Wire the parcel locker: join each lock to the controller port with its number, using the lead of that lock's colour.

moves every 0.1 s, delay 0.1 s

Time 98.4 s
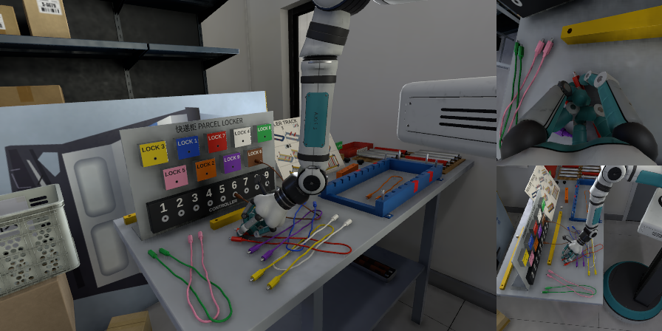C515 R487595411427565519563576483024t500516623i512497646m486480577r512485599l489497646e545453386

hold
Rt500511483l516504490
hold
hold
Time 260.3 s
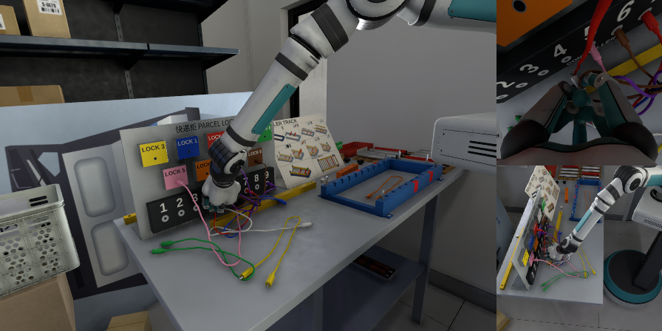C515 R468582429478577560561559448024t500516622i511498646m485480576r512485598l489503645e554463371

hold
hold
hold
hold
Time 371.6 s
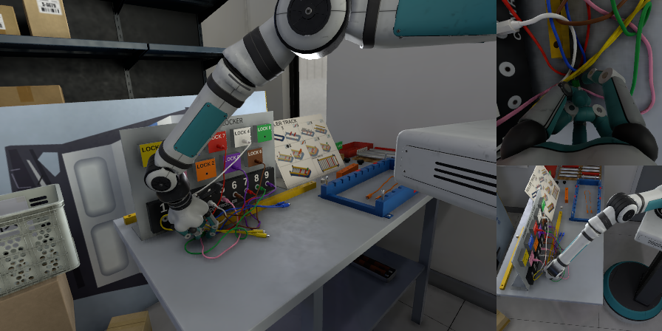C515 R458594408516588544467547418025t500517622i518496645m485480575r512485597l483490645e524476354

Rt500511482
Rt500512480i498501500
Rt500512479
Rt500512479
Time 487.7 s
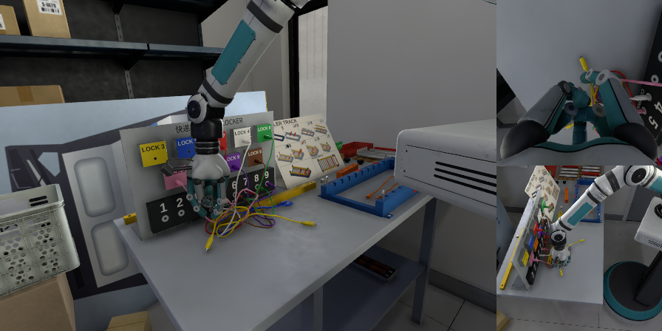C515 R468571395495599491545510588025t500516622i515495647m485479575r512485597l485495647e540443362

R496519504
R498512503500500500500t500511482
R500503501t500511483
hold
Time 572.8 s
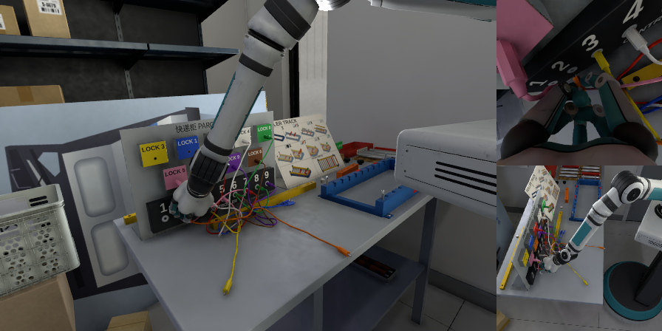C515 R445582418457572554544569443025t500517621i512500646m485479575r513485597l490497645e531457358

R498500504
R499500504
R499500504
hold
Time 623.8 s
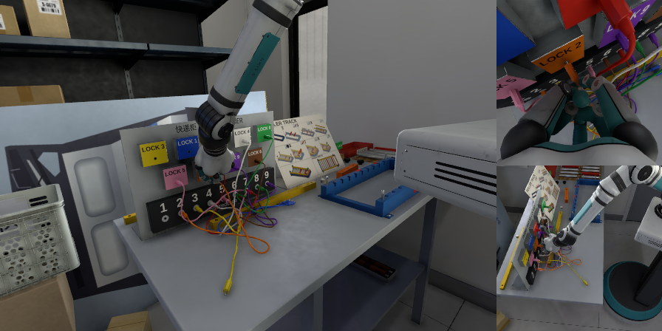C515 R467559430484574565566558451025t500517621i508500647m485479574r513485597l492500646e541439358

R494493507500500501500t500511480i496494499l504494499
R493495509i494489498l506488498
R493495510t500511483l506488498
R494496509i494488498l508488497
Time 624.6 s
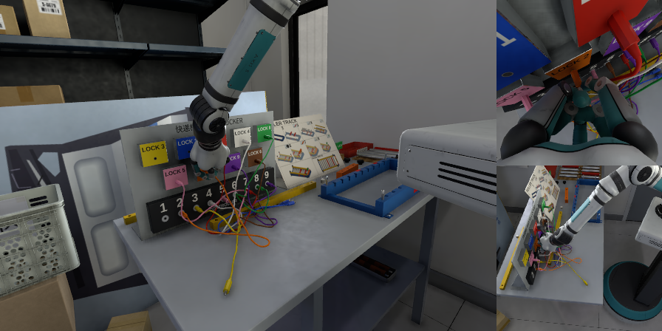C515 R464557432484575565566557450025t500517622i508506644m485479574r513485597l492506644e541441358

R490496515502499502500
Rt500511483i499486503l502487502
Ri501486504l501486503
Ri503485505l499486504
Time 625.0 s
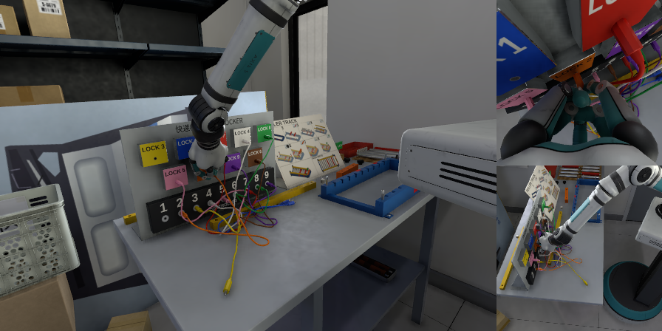C515 R463556433483574565566558451025t500517621i508513643m485479574r513485597l491512643e540441359

Ri506484506l497485505
R495498513502499502500t500511481i509484508l495485507
R495499515503499503500t500511480i511483509l493484508
R494499515504498503500
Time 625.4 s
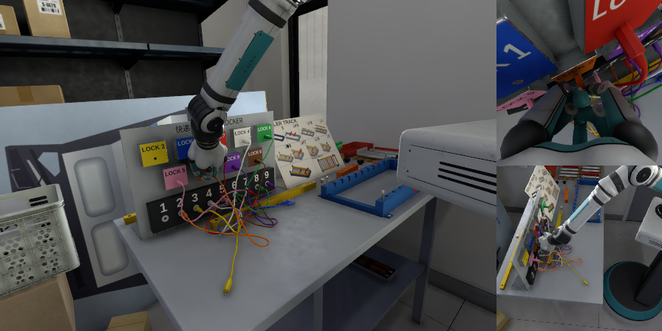C515 R462556434483574565566558452025t500517622i509516642m485479574r513485597l491515642e540441359

R498502508503499502500t500511483i491489498l510492496
R499497505503499502500i485491495l512490495
Rl514490493
R499497504i489491497l516491492
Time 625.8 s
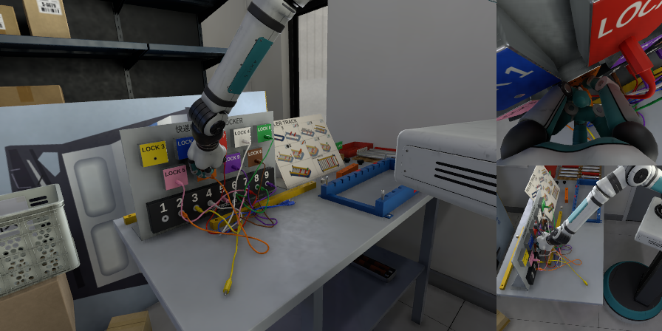C515 R461556437480571568565562455025t500517621i511505646m485479574r513485597l489506646e540442360

Rt500511481l518492491
Rt500511480l519492491
Rl517492493
R500498503500500500500t500511483l515491495
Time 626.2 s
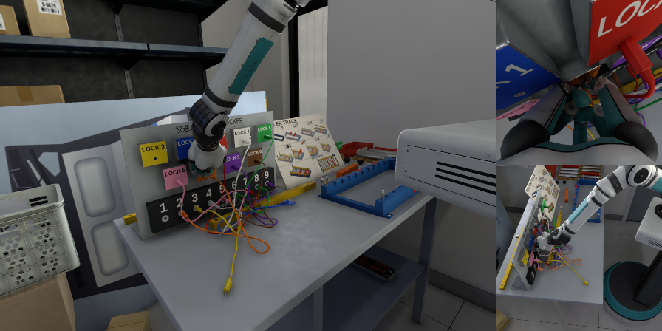C515 R461556437479570568564562455025t500517620i511505646m485479574r513485597l493503644e540442360

R501498503499500500500l514491496
R501498503499501500500l513490496
R501498502l512490496
R502499502499501499500t500511481l511490495
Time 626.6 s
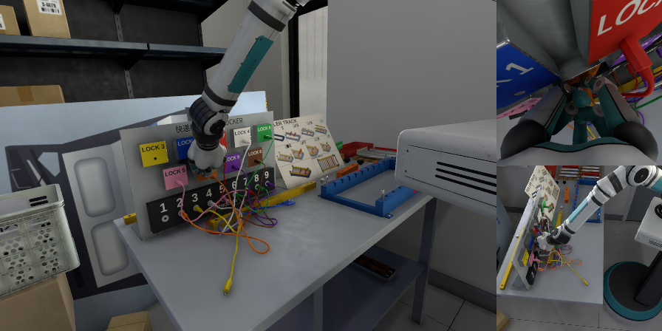C515 R461556436480572567565561454025t500517622i510502647m485479574r513485597l494502646e540442360

Rt500511480l508489495
R502499502l504487497
R502499502499500500500t500511483l503487498
Rl504489497
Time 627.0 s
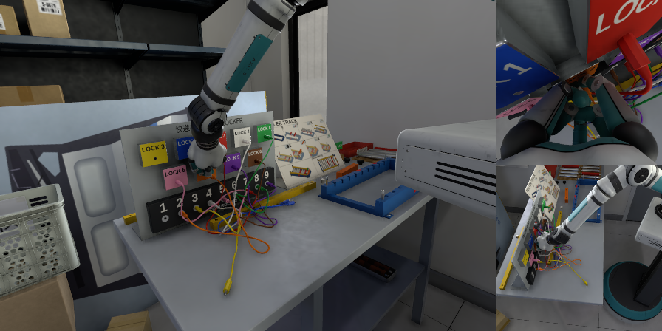C515 R461556436482573566565559453025t500517620i507498646m485479574r513485597l494498646e540442360

R500498502l505491497
R500498502501500500500t500511482i491496496l507492497
Rt500511481i490495495l509494498
Rt500511480i490494495l510496498
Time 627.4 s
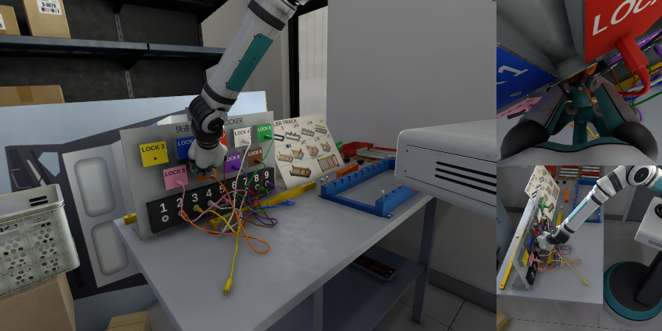C515 R462556436482573565565559452025t500517622i506497646m485479574r513485597l492496645e540442360

Rt500509485i506491500l494492500
R500499502t500511483i507494501l494491501
Ri508497501l493492501
Ri509499500l493495500
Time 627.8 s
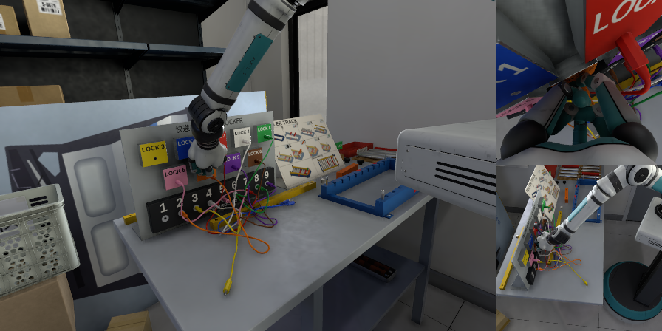C515 R462556436482573566565559452025t500517621i507495644m485479574r513485597l492495644e540442360

Ri510500501l493495500
Rt500511481i512499503l492496500
Rt500511480i512497506l490495502
Ri506495505l487494505
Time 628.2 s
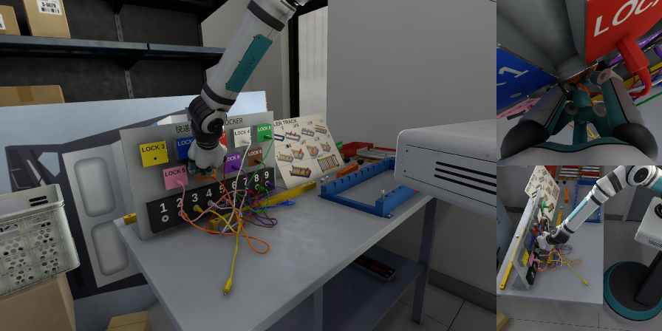C515 R462556437482573566565559452025t500517622i515497644m485479574r513485597l489495641e540442360

Rt500511483i498493503l486494507
hold
hold
hold
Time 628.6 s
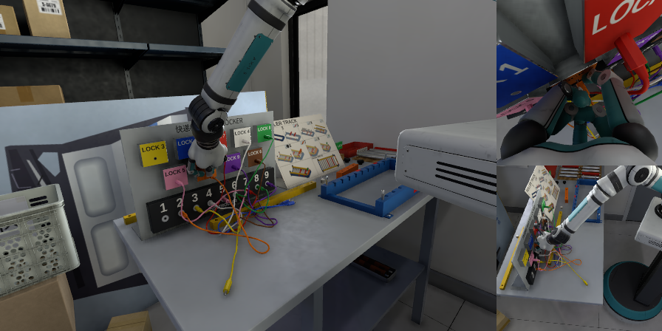C515 R462556436482573566565559452025t500517622i516497647m485479574r513485597l480494644e540442360

R502501498500500500500
R506503494
R508503492t500511480i497500499l508501499
R509502490499500500500t500511483i498503498l512504497
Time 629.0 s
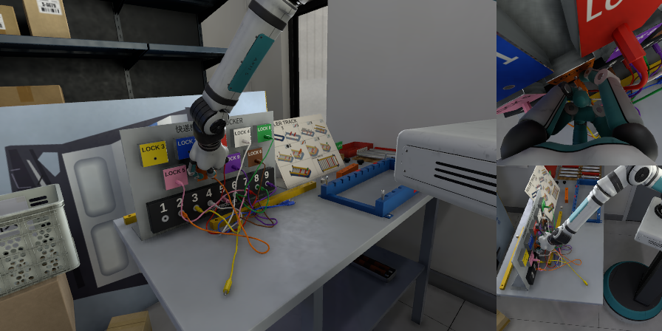C515 R463557435482573566565559452025t500517621i515491648m485479574r513485597l475490647e540441359

R510502489i499503499l510505498
R508501492i501501500l503502500
R505500496l500501501
R502499498500501500500t500511481
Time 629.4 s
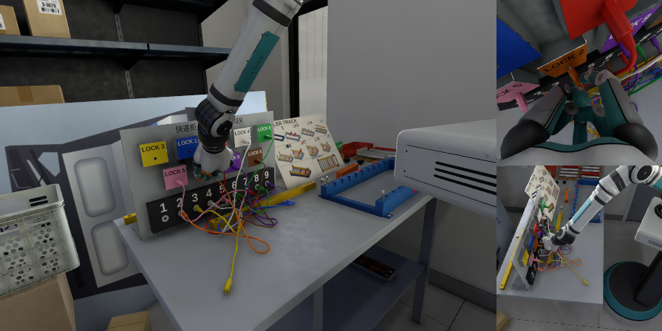C515 R467558431482574565565558452025t500517623i514495646m485479574r513485597l485494646e541439358

R501499499t500511480l500501501
hold
Rt500511483
R502499499
R503499498
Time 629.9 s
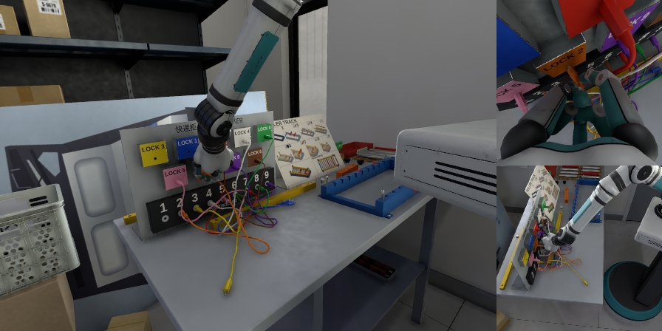C515 R467558431483574565565558451025t500517621i515495646m485479574r513485597l485495647e541439358

hold
Rt500511481
R501499499t500511480
hold
Rt500511483
R503501498
R506504496
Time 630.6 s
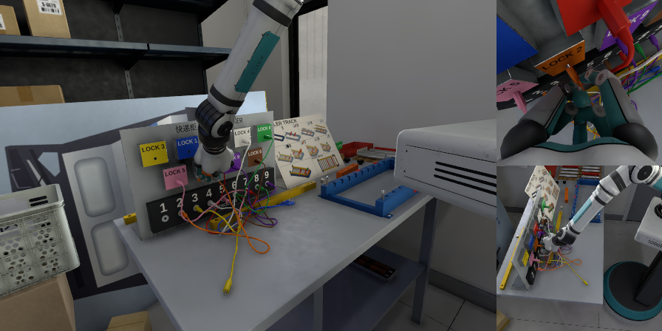C515 R467559431483574565565558451025t500517621i515495646m485479574r513485597l485495647e541439358

R506503496
R503500498t500511481
Rt500511480
hold
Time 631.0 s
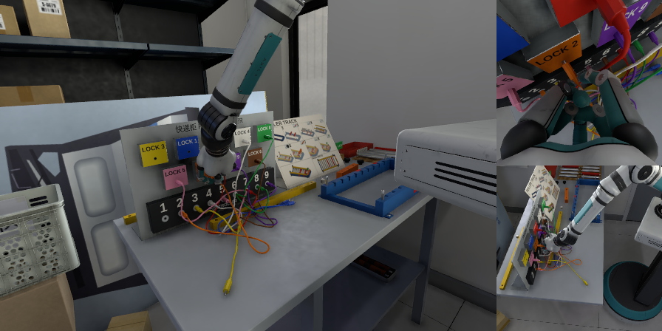C515 R468560430483574565565558451025t500517620i515495646m485479574r513485597l485495647e541439358

Rt500511483i497502500l504501500
Ri492503499l508503499
Ri492503499l509503499
hold
Rt500511481i495502498l506502498
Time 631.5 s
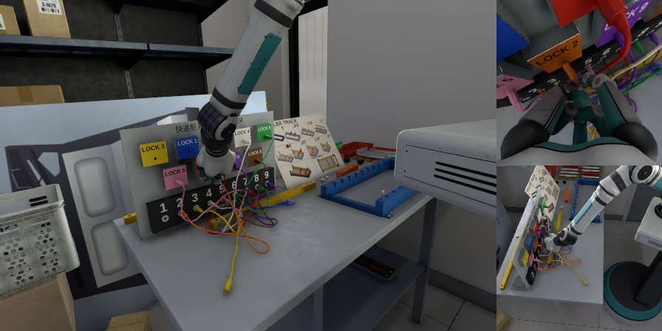C515 R468560430483574565565558451025t500517622i510497647m485479574r513485597l490497647e541439358

Ri492503496l509502495
Rt500511480i488503494l511502493
Rt500511483i486503493l513502492
Ri485503492l514502491
Ri484503490l516501490
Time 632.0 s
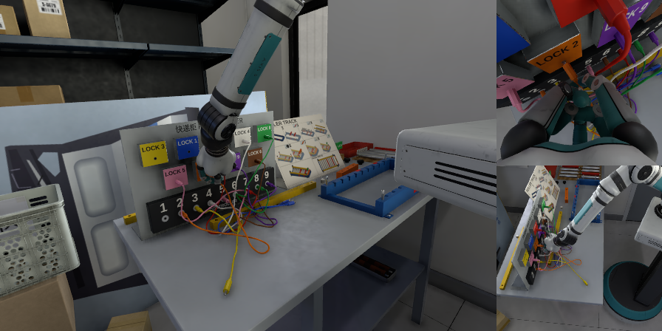C515 R468560430483574565565558451025t500517621i508498647m485479574r513485597l491498647e541439358

Ri484502490l518500489
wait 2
R499497500
R497494502
R495492504
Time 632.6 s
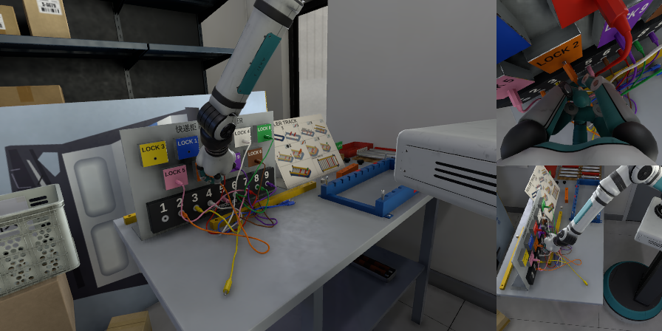C515 R468560430483574565565558451025t500517621i508499647m485479574r513486597l491499647e541439358

R494491505
R493493506
R493494508
R493495510t500511480i498493500l504493500
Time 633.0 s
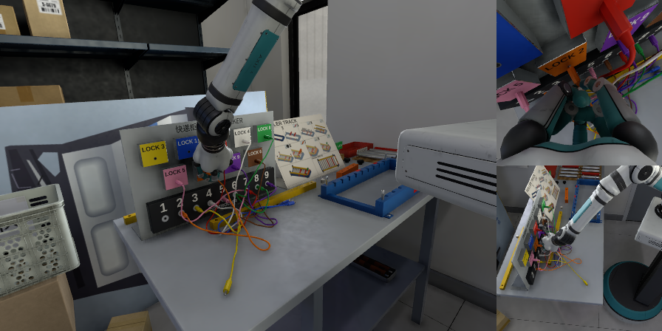C515 R466558431483574565565558451025t500517623i508505645m485479574r513485597l491505645e541439358

R493495511i497487500l506488500
R493496511t500511483
R494496509l508488498
R494495509i494488500l509489498
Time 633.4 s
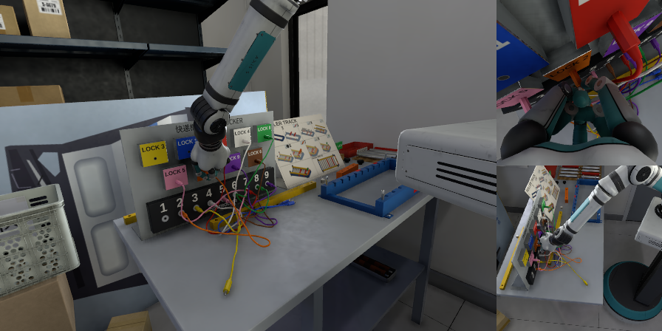C515 R464557433484575565565557450025t500517621i510505645m485479574r513486597l491505645e541440359

Ri493488500l509489498
R495495508t500511481i491489500l509489498
hold
hold
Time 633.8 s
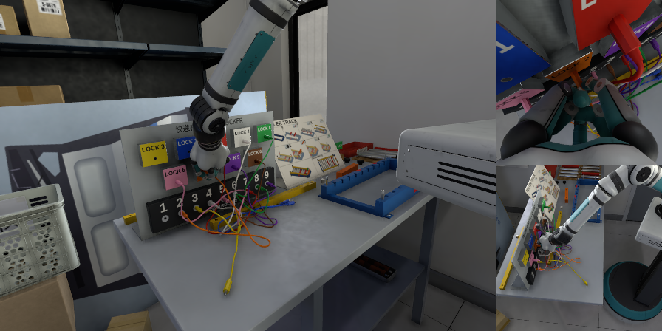C515 R464557433484575565565557450025t500517621i509507646m485479574r513485597l491507645e540441359

R494495509
R493495510
R497497506
R502499500
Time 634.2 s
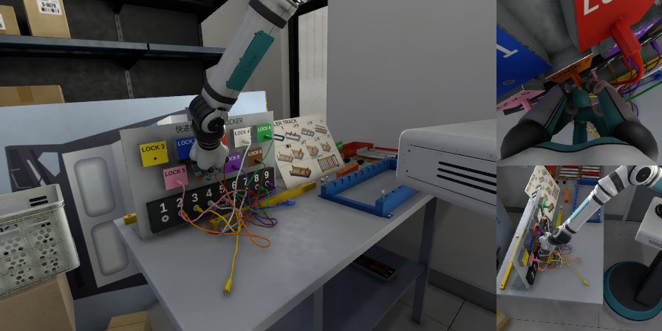C515 R464557434484575565565557450025t500517622i509509646m485479574r513485597l490509645e540441359

R504500497
R506501496
R507503496t500511480i497495498l504495498
R507504495t500511483i498494498l507495496
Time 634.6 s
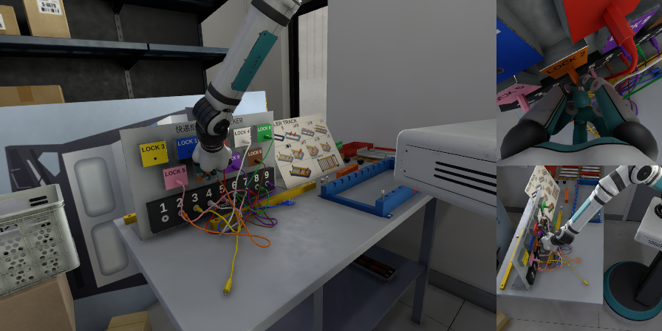C515 R466558432483574565565558451025t500517621i509497648m485479574r513485597l490497648e541439358

R506502496i499495498l510497494
Ri497498497l513501492
Ri493503494l514506490
Rt500511481i489509492l515510490
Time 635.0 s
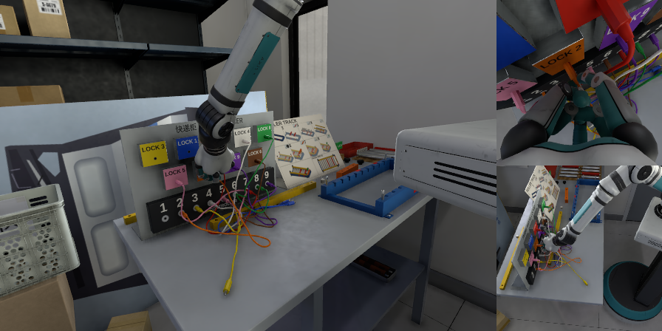C515 R467559431483574565565558451025t500517622i510493647m485479574r513486597l492493646e541439358

Rt500507491i493505495l508507493
Rt500511480i497500497l494498500
Rt500511483i500495498l493493501
Rt500511483i504492500l495489500
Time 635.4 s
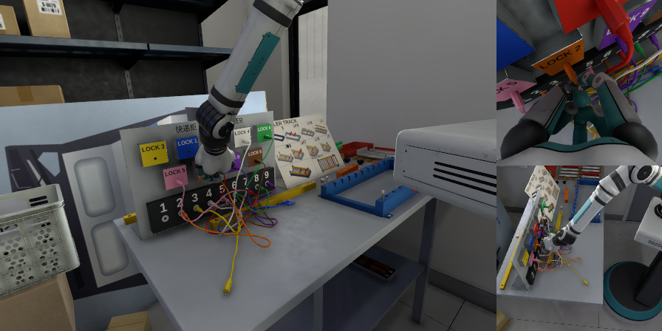C515 R468559431483574565565558451025t500517621i509495645m485479575r513485597l492497644e541439358

R500498499t500511483i507491503l493491501
Ri508492505m502502516l497498502
Ri503501503l498503502
Rt500511480i500507500l500506501
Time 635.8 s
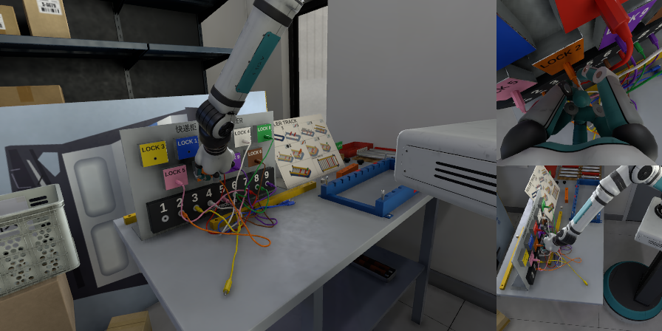C515 R467559431483574565565558451025t500517623i516486648m485479575r513486597l485489646e541439358

Rt500511479l500505500
Ri499505499
Rt500511483i500503499
Rt500511483
Rl500501500
hold
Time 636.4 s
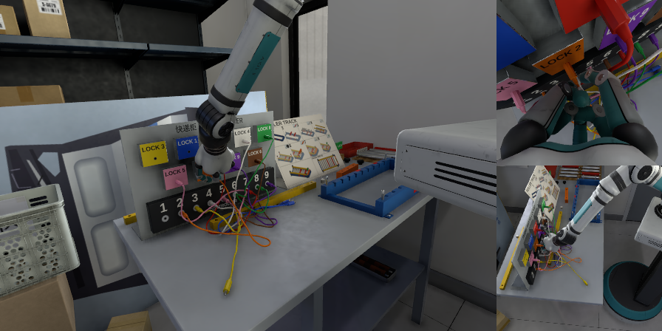C515 R467559431483574565565558451025t500517622i515495647m485479575r513485597l485494647e541439358

R502498498t500511481
R507491489t500511480
R513483478
R518480473500497498500t500511483
R521482473500492495500
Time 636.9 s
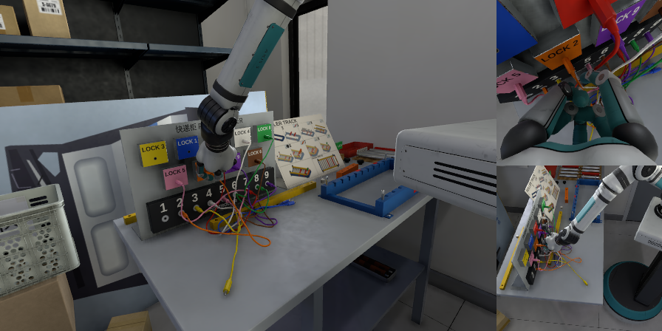C515 R470556426483574565565558451026t500517620i515495647m485479575r513485597l485495647e544434355

R523486475501485491500
R523490477502479487500t500511482
R524493479503475485500t500511481
R524494481503473484500t500511480
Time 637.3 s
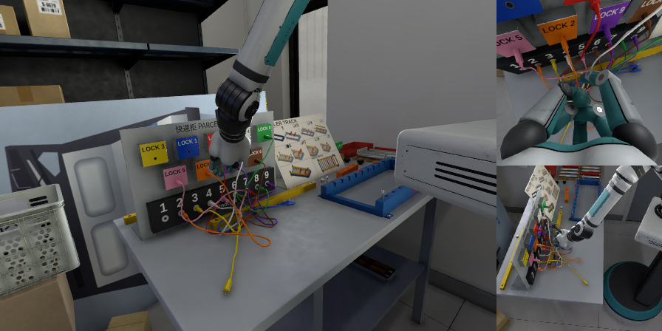C515 R480550415479575563581550468025t500517622i515495647m485479575r513485597l485495647e552424349

R525495485503473484500
R525497488503473484500t500511483
R525499491503473484500
R525499493503473485500
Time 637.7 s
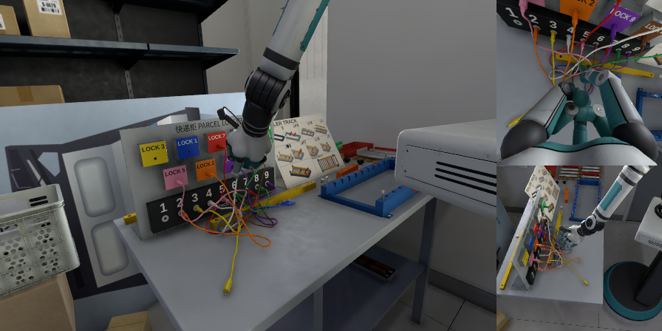C515 R490548409472577557596528509026t500517621i515495647m485479575r513485597l485495647e561416347

R525500495503473485500t500511482
R526501497504473485500t500511481
R525502499504472485500t500511480
R524502500504472485500
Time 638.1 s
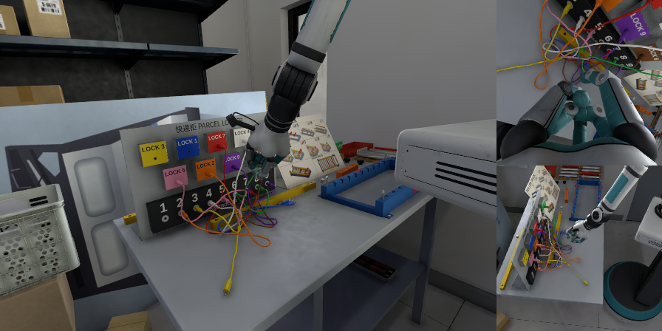C515 R501548407468581549587505549025t500517622i515495647m485479575r513485597l485495647e569412347

R524503501504472486500t500511483
R524504502504472486500
R523505503504472486500
R522505504504472487500t500511482
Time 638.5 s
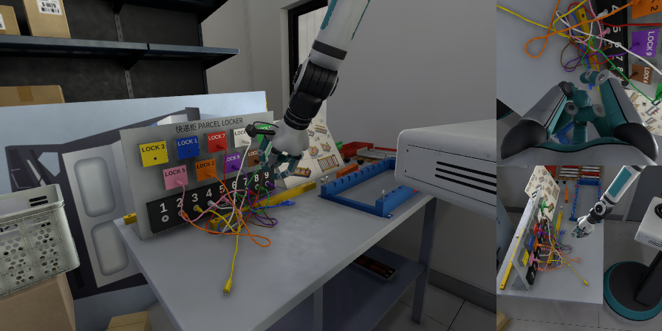C515 R511550407467585540556483581025t500517622i515495647m485479575r513485597l485495647e575410349

R522506505504472487500t500511481
R522506507503472487500t500511480
R520507509503472488500
R519508510503472488500t500511483
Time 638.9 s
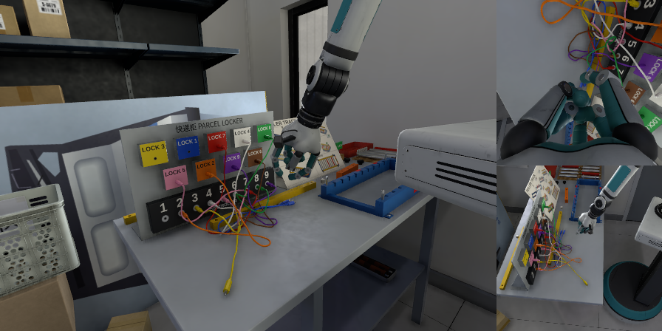C515 R520552410468589532512471595026t500517621i515495647m485479575r513485597l485495647e578410352

R518510510503472488500
R517510512503472489500
R515510513503471489500t500511482
R513510514503471489500t500511481
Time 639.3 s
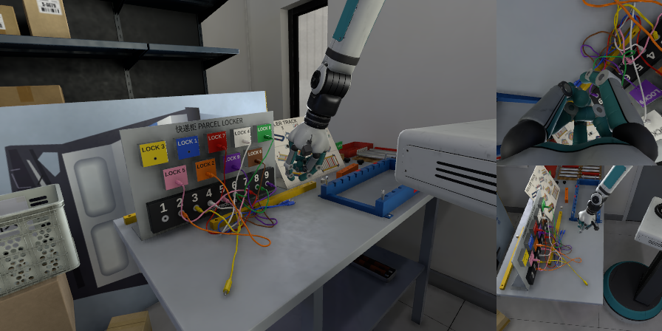C515 R527557415473593524466468588025t500517622i515495647m485479575r513485597l485495647e579412358

R511510515502471489500t500511480
R510510516502471490500
R509511516502471490500t500511483
R509511517502472490500
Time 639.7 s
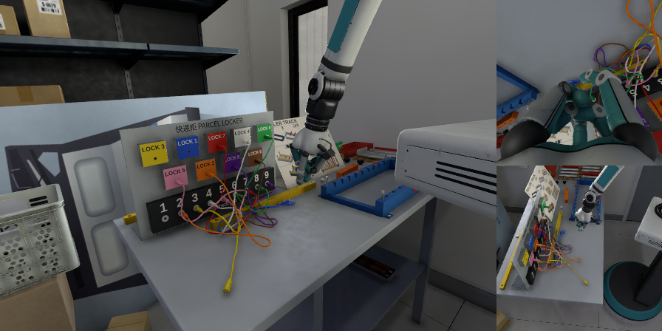C515 R532562423480597516422475558026t500517621i515495647m485479575r513485597l485495647e577418367

R507511518502472491500
R506512518502471491500t500511482
R505513519502471490500t500511481
R503513520501471490500t500511480
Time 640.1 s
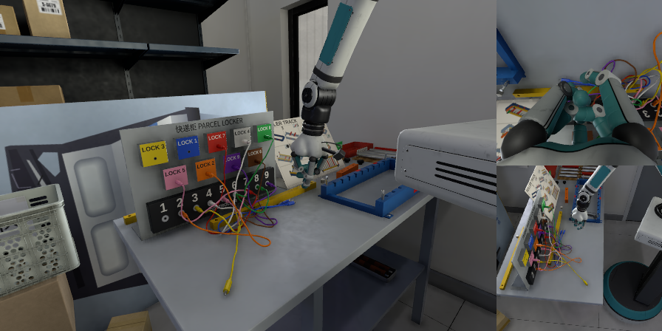C515 R534567430487598512404485523025t500517622i515495647m485479575r513485597l485495647e575422373

R497513520501471491500
R490514519502471491500t500511483
R485513517502472492500
R483513516502475493500
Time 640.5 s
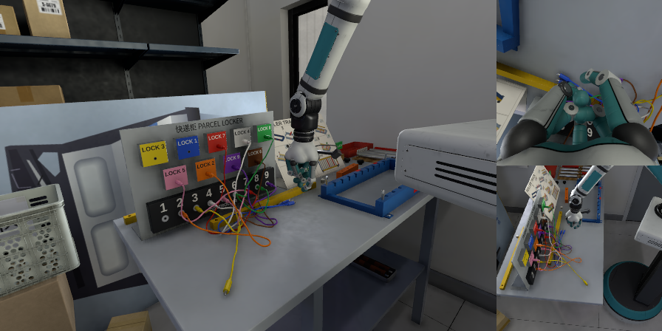C515 R531575440498599511404501472025t500517621i515495647m485479575r513485597l485495647e568433381

R484512515502484495500t500511482
R486511513501494498500t500511481
R492507508t500511480
R498502502
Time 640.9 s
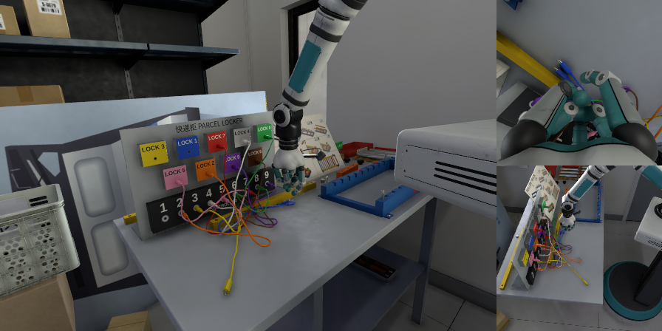C515 R525580446502599512412507454025t500517622i515495647m485479575r513485597l485495647e563440384

Rt500511483
R501498499
R501500500
R501512505t500511482
